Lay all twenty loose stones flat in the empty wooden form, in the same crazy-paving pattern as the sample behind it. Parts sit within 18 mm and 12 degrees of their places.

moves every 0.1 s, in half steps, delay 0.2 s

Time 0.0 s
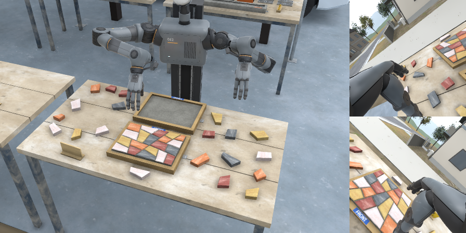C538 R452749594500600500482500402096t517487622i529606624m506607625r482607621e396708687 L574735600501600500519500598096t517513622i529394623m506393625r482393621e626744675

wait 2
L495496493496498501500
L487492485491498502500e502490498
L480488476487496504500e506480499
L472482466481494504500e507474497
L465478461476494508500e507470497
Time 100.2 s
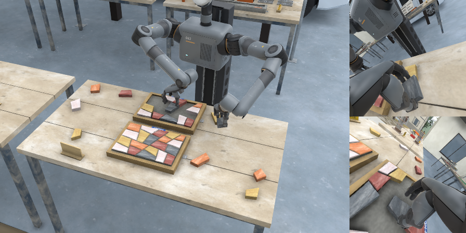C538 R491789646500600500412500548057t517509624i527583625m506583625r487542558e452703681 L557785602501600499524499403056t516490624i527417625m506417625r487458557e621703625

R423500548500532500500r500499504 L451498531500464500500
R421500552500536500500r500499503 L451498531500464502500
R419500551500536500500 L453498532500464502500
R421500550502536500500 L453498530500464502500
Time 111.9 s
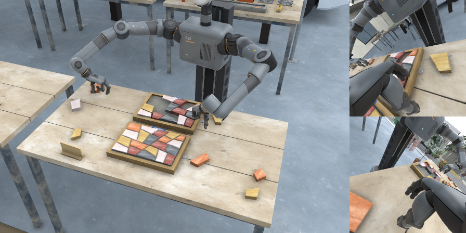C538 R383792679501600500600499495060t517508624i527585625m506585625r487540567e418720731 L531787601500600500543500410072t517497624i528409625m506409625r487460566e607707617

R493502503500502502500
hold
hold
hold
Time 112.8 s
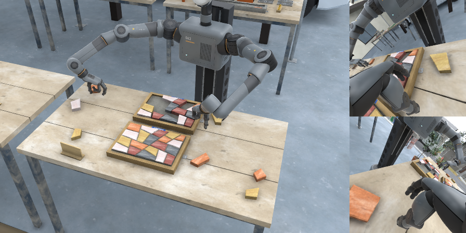C538 R379793676500600500600500493060t517508624i527585625m506585625r487540567e416722726 L531787599500600499544500410072t517497624i528409625m506409625r487460566e606707615

B550501521
R499500494 L501502496 B557501522
B561501522
R500500500 B562501524
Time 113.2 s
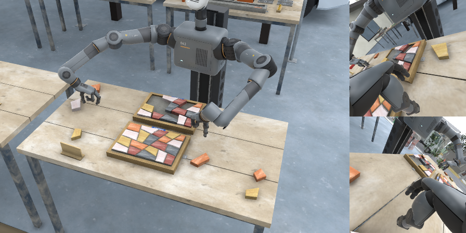C538 R372793647500600500600500499060t517508624i527585625m506585625r487540567e407722700 L528787579500600500549500413072t517497624i528409625m506409625r487460566e603707600

L500502498 B559501524
B555501521
B549501519
R501498504 L500498502 B538501515
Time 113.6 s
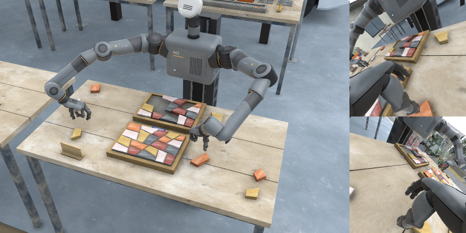C538 R366794611500600500600500506060t517508624i527585625m506585625r487540567e397722667 L526788555500600500555500416072t517497624i528409625m506409625r487460566e599707581

B528501511
L501496506 B516500504
hold
hold
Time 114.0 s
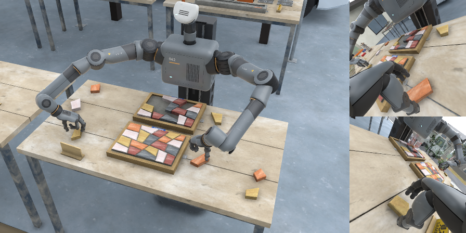C538 R364794593500600501600500510060t517508624i527585625m506585625r487540567e393722651 L526788542500600500558500418072t517497624i528409625m506409625r487460566e598707572

hold
hold
hold
hold
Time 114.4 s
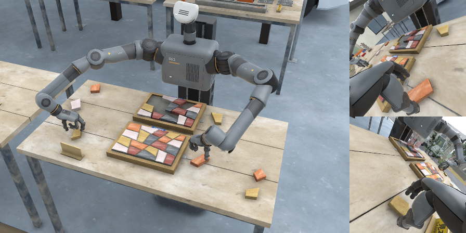C538 R364793595500600500600500509060t517508624i527585625m506585625r487540567e393722651 L526787544500600500558500418072t517497624i528409625m506409625r487460566e598707572

hold
hold
L507512507t500497500i500505500m500505500
L512528512
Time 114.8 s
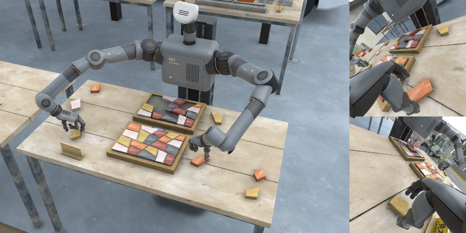C538 R364793595500600500600500509060t517508624i527585625m506585625r487540567e393722651 L526787543500600500558500418072t517497624i528409625m506409625r487460566e598707572

L509532508i500505500m500505500
L504528503t500497500i500505500m500505500
L500526502i500505500m500505500
L500526502t500497500i500505500m500505500
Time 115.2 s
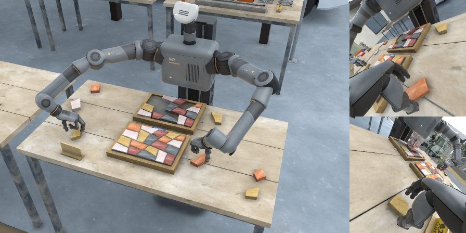C538 R364793595500600500600500509060t517508624i527585625m506585625r487540567e393722651 L527793545500600500558500418062t517494624i527416625m506415625r487460566e599709572

L500524500t500497500i500505500m500505500
L502520500t500497500i500505500m500505500
L502514500t500497500i500505500m500505500
L500506500t500497500i500505500m500505500
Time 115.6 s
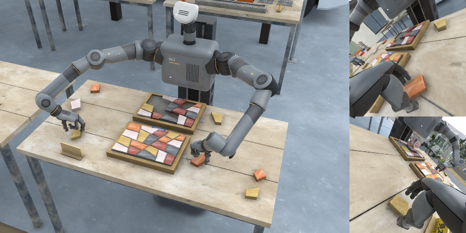C538 R364794595500600500600500509060t517508624i527585625m506585625r487540567e393722651 L527798545500600500558500418052t517491624i526422625m506422625r487460566e598712571

L498502500t500496500i500505500m500505500
L500502500t500496500i500501500m500506500
Lt500495500i500499500m500506500
Lt500495500m500500499
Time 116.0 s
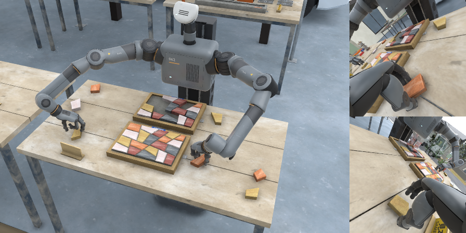C538 R364793595500600500600500509060t517508624i527585625m506585625r487540567e393722651 L527799545500600500558500418043t517487624i526427625m506428625r487460566e598712571

Lt500494500m500499500
Lt500496499i500502500m500503499
L500500500t500492498i500505499m500508498r500500498
Lt501487497i499508498m500511497r500500497
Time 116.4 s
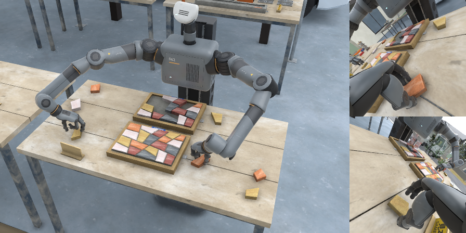C538 R364793595500600500600500509060t517508624i527585625m506585625r487540567e393722651 L527800545500600500558500418039t517483624i526426625m506428625r487460566e598712571

L498496502t501485497
L491482515500504500500t501484497i500506499m500510497r500500497
L484464531500510500500r500500497
L472452552500518500500
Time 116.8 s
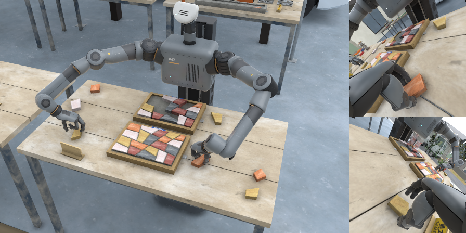C538 R364794595500600500600500509060t517508624i527585625m506585625r487540567e393722651 L527799545500600500557500418036t517482623i526429624m506430624r487460563e598712571

L460446568500524500500r500500497
L455448577500528500500
L453458583500530500500e477474493
L453478583500530498500r500499498
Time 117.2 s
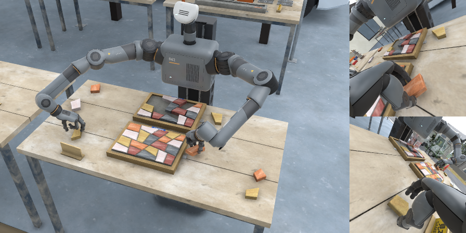C538 R364793595500600500600500509060t517508624i527585625m506585625r487540567e393722651 L520789558500600499545500410036t517482623i526429624m506430625r487460560e598708571

L453492585502530500500
L453498585502530500500
L453498583500528500500r500499499
L453498583500528500500
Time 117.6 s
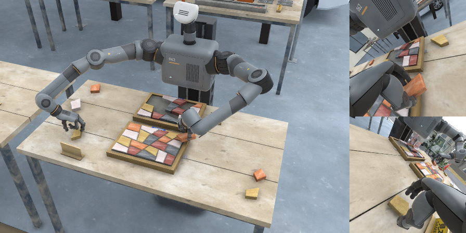C538 R364794595500600500600500509060t517508624i527585625m506585625r487540567e393722651 L509785578500600500520500402036t517482623i526429624m506430625r487459557e588704568

L453498583502530500500
L453498585502530500500e425500486
L453496583500530500500e418496490
L453498583500530502500e413500495
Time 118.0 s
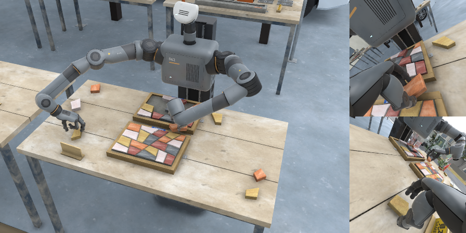C538 R364793595500600500600500509060t517508624i527585625m506585625r487540567e393722651 L498785597501600500498500400036t517482623i526429624m506430625r487458557e573705564

L453498585500528502500
L453498583500528500500
L453498583502530500500
L453498583502530500500
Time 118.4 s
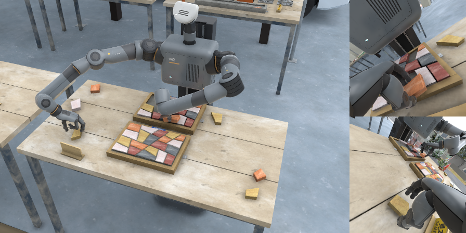C538 R364793595500600500600500509060t517508624i527585625m506585625r487540567e393722651 L488785615500600499475499403036t517482623i526429624m506430625r487458557e553705564

L457498577500526502500
L465502566500522502500
L474504550502518500500
L484504530502512500500
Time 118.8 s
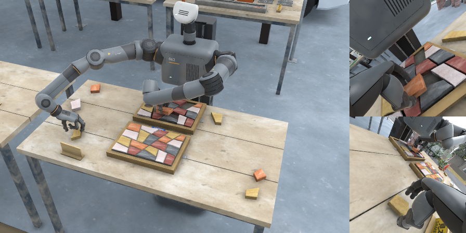C538 R364794595500600500600500509060t517508624i527585625m506585625r487540567e393722651 L479785632500600499456500410036t517482623i526429624m506430625r487458557e533707569

L493502515
L497500504
L500500500500500502500
hold
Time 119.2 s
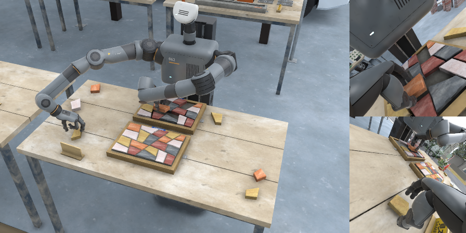C538 R364794595500600500600500509060t517508624i527585625m506585625r487540567e393722651 L476786636500600500451500413036t517482623i526429624m506430625r487458557e528708572

hold
L500498500
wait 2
R507514503t500505500i500495500m500495500 L501504504500506500500
R513528507 L501510506500510498500
R509528506500498500500i500495500m500495500 L499514504
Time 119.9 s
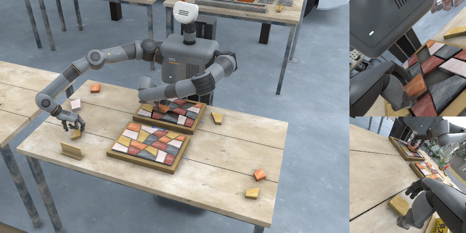C538 R364794595500600500600500509059t517509624i527585625m506584625r487540567e392722651 L476786636500600500451500413036t517482623i526429624m506430625r487458557e527709572

R502520502t500504500i500495500m500494500 L500512502500502500500
R500512500t500504500i500495500m500494500 L502512500
R502506500t500504500i500495500m500494500 L502514500t500485498r500499500
R502504500t500504500i499495500m500500499 L500510500
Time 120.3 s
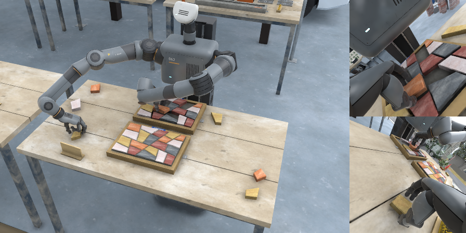C538 R365799596500600500599500510046t517514624i526578625m506577625r487540567e392724652 L476789637500600500447500415036t517482623i526429624m506430625r487458557e526711573

Rt500504500i499494500m500501500 L500504502
R500502500t499500500i500499500m500499500 L500502502
Rt500505499i500497499m500495499r500500499
Rt501512498i500495499m500493498r500500497
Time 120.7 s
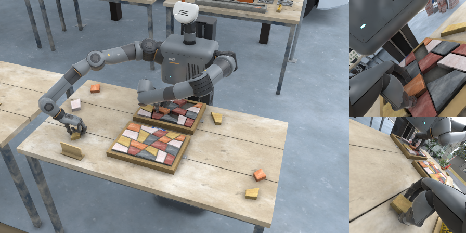C538 R366800596500600500599500510040t517517624i526573625m506575625r487540567e393724652 L476791637500600500447500415036t517482624i526429624m506430625r486457557e525712573

Rt502516497i499493498m500492498
Rm500493498r500500497
Rt501516497i499492498m500492498r500500497
R502496500r500500497 Lt500488498i500504499m500508498
R517482505500498500500r500500497 Lt500496500i500501500m500503500
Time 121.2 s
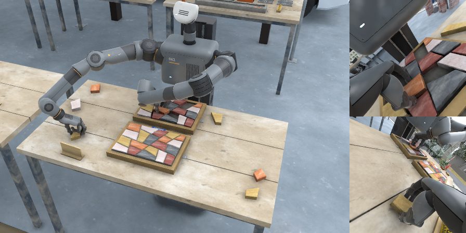C538 R366800596500600500599500510037t517519623i526572624m506572624r487540563e393724652 L476791637500600500447500415036t517482624i526429624m506430625r486457557e525712573

R537466509500494500500i499492499r500500497 Lt500501500i500499500m500499500
R562452516500488500500 L502494500t500501500i500499500
R582444520500482500500t502516497r500501498 L504488499t500501500i500498500m500498499
R593446522500480500500 L513484486500504500500t500503500i500495500m500494500r500501502
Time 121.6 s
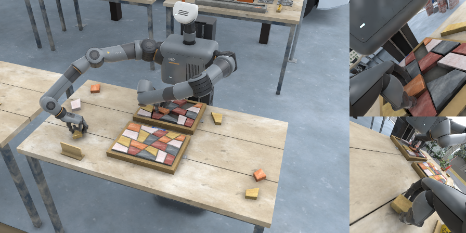C538 R369797597500600500599500512037t517519623i526572624m506572624r487540560e391720656 L476791637500600500447500415038t516484624i526428624m506429625r486457557e525712573

R599456523500480500500 L525484468500508500500t500508500i501490501m500488500r500501505
R599476523500480498500r500501499 L539488446500514500500t500513500i501485501m500484500r500501505
R602490522500480498500 L551496428500520500500i501487500m500486500r500501505
R601498524500480498500 L559500418500522500500m500492500r500501505
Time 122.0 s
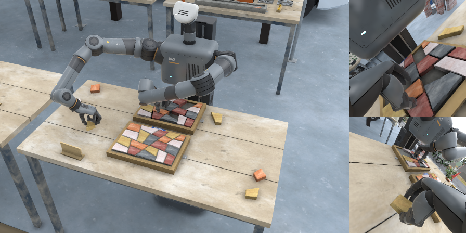C538 R391786602499600500596501528037t517519623i526572625m506572624r487541558e390708670 L480788632500600500444500417052t516489624i527420625m506420625r487458560e531709570

R601498524500480498500 L564500413500524498500r500501504
R599498523500480498500e504486503 L566500413498524498500
R599500525500480498500e503490496 L564500413498524500500t501500500e561478489
R599498525500480500500 L564500413498524500500
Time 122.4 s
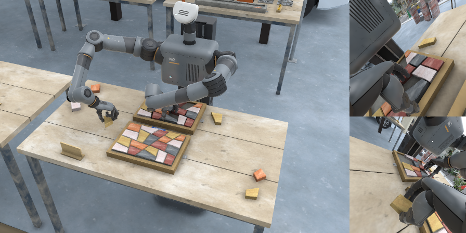C538 R413786607500600499591501543037t517519623i526572625m506572624r487542557e391705673 L493788614500600501430500428071t516497624i528410625m506410625r487459566e546706565

R599498525502480500500 L564498413500524498500
R599498523500480498500 L566500413500524498500
R597500523500480498500 L566500411498524498500
R599500523500480498500 L566500411498526498500
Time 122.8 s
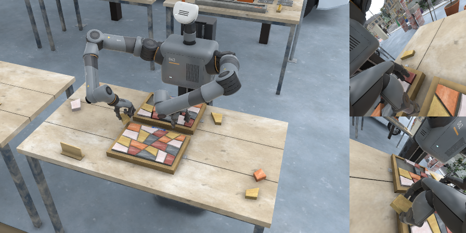C538 R435786613499600500583501556037t517519623i526572625m506572624r487542557e391705670 L506788595499600501419500442071t517497624i528410625m506409625r487459566e560702564

R599498523500482498500 L564500413498526498500
R599498525500480500500e509502441 L564500411498524498500e551482508
R599498525500480500500e514502429 L564500411500524500500e549484511
R597498523500480498500e521506423 L564500413500524500500e546484513
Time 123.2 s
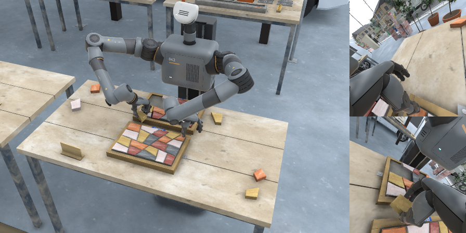C538 R457786618500600500574500568036t517519623i526572625m506572624r487542557e392706659 L521788576500600500409500458071t517497624i528410625m506409625r487459566e572699565

R599498523500480498500 L564500411498524498500
R595498523500482498500 L564500413498524498500
R591498524500482498500 L564500413498524500500
R578502519500484500500 L564498413498524500500
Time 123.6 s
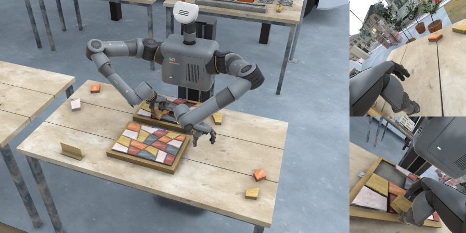C538 R478786623499600500562500578036t517519623i526572625m506572624r487542557e398708641 L534788557500600501403500475071t517497624i528410625m506409625r487459566e582697568

R560506516500488500500 L564498411500524500500
R535506509500494498500 L562500412500524500500
R516504503500496498500 L562500412498524500500
R506502501 L562500412498524500500
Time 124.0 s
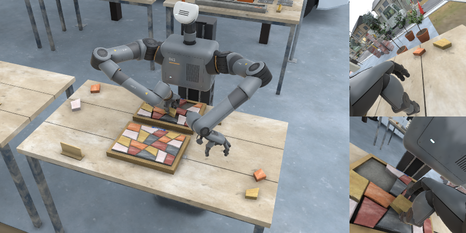C538 R494787627499600500553500585036t517519623i526572625m506572624r487542557e406710627 L549788537500600501400500493071t517497624i528410625m506409625r487459566e590696571

L564500413498524500500e515498507
L564500413498524500500
L564500411498524500500
L561508414498524500500
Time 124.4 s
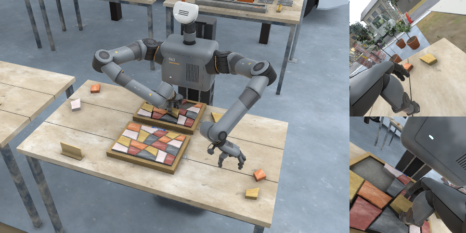C538 R495787627500600500552500585036t517519623i526572625m506572624r487542557e407711626 L560788521500600501400500509071t517497624i528410625m506409625r487459566e594697572

L559516416498524500500
L548520430498520500500
L537520448498514500500
L521514467498510500500
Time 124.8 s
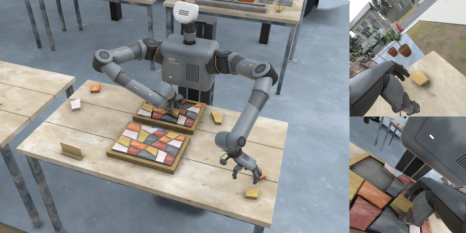C538 R495787627500600500552500585036t517519623i526572625m506572624r487542557e407711626 L576790500500600501404500529071t517497624i528410625m506409625r487459566e595701572

L509506483
L503502493
hold
hold
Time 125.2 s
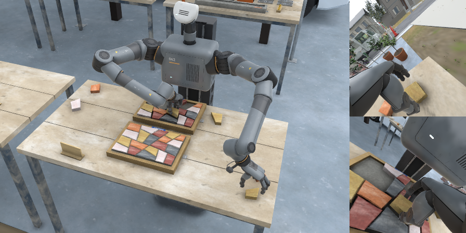C538 R495787627500600500552500585036t517519623i526572625m506572624r487542557e407711626 L580793494501600500406500534071t517497624i528410625m506409625r487459566e595703571

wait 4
L498498500
hold
hold
hold
R500504502 L500516502500502500500t500495500i499506500m500505500
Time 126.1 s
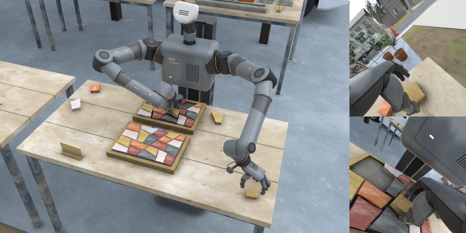C538 R495787627500600500552500585036t517519623i526572625m506572624r487542557e407711626 L580793494501600500406501534071t517497624i528410625m506409625r487459566e595703571

R500508502t503516497r500501499 L502530502500504502500
R500512500 L502530502i499505500m500505500
R500512500 L500522500500502500500t500496500i499505500m500505500
R500512502498500500500 L500512500t500496500i500505500m500505500
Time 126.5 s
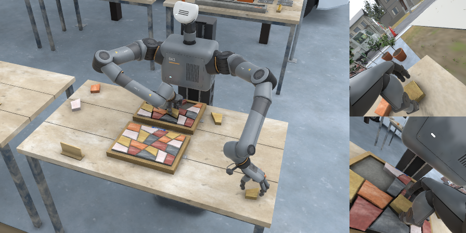C538 R495789627500600500552500585036t518519623i526572625m506572624r486543556e407712626 L580798494500600500407500536062t517493624i527415625m506414625r487459566e594705570

R500510502 L500506500t500496500i500505500m500505500
R500508502 Lt500496500i500505500m500505500
R500504500 L500502500t500496500i500501500m500505500
R500502500 L500502500t499500500m500501500
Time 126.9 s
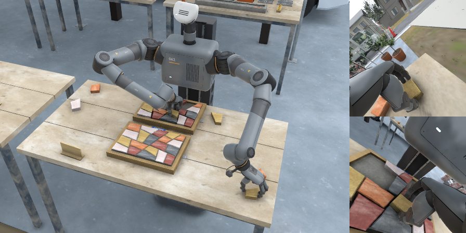C538 R495791628500600500552500585036t518519623i526572625m506572624r486543556e407713626 L580800494500600500407500536052t517489624i527421625m506420625r487459566e594706570

Lt500494500i500503500m500502499
Lt501487499i500506500m500505499r500500497
Lt501483498i499508499m500507498
Lr500500497
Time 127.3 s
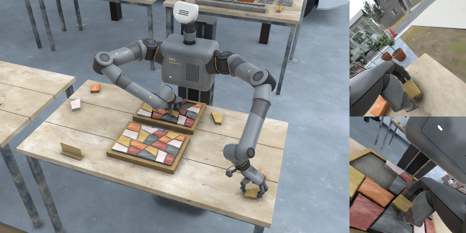C538 R495792627500600500552500585036t518519623i526572625m506572624r486543556e407713626 L580800494500600500407500536051t517488624i526421625m506421625r487459565e594706570

Rt500516497 Lt501483498i499509499m500509498r500500497
hold
Lr500500497
Rt501508499i500496499m500496499 L495492507
